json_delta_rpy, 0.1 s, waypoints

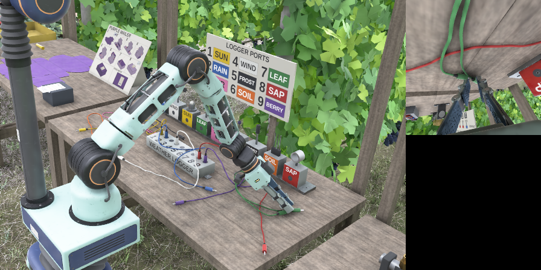R 624 -198 29, 45 -55 -70, 77 64 0, 21. Base. Camera -454 -942 922, 60 66 -45, 75 -65 5

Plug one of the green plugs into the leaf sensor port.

{"arm": {"position": {"x": 6.2, "y": -8.1, "z": 0.0}, "rotation": {"roll": -0.1, "pitch": 0.1, "yaw": 0.1}}, "base": {"forward": 0.2, "left": -0.3, "turn_left": 0.0}}
